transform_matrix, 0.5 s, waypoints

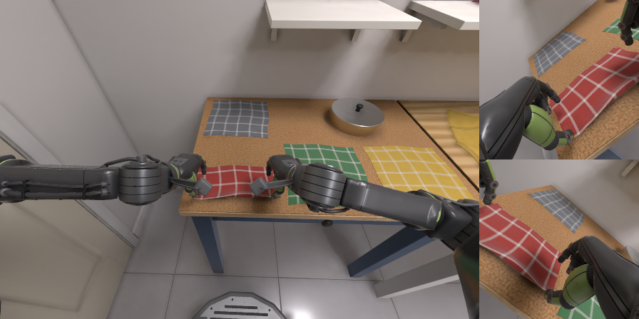R 421 -75 856, 13 11 -99, 98 16 15, 35, tips 15 12 124, 15 81 125, 7 43 74, -9 40 66, -21 39 60. L 419 124 856, 14 -11 -98, -97 16 -16, 35, tips 15 -13 124, 15 -81 125, 6 -44 74, -10 -40 66, -21 -39 59. Base. Head 2 48. Camera 100 3 1309, 67 2 -74, 3 -100 0
right matrix: -0.177 0.975 0.133 0.421 0.981 0.164 0.108 -0.075 0.084 0.149 -0.985 0.856; gripper: 0.035; thumb: 0.015 0.012 0.124; index: 0.015 0.081 0.125; middle: 0.007 0.043 0.074; ring: -0.009 0.040 0.066; little: -0.021 0.039 0.060
left matrix: -0.175 -0.975 0.140 0.419 -0.981 0.159 -0.112 0.124 0.087 -0.157 -0.984 0.856; gripper: 0.035; thumb: 0.015 -0.013 0.124; index: 0.015 -0.081 0.125; middle: 0.006 -0.044 0.074; ring: -0.010 -0.040 0.066; little: -0.021 -0.039 0.059
base: 0.000 0.000 0.000
head: 0.034 0.838

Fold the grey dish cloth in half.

right matrix: -0.174 0.985 -0.015 0.566 0.981 0.174 0.084 -0.054 0.086 0.000 -0.996 0.882; middle: 0.007 0.044 0.074; ring: -0.010 0.040 0.065; little: -0.021 0.040 0.060
left matrix: -0.169 -0.986 -0.003 0.565 -0.982 0.169 -0.086 0.144 0.086 -0.012 -0.996 0.882; thumb: 0.015 -0.012 0.124; index: 0.015 -0.082 0.125; middle: 0.006 -0.044 0.075
head: 0.033 0.836
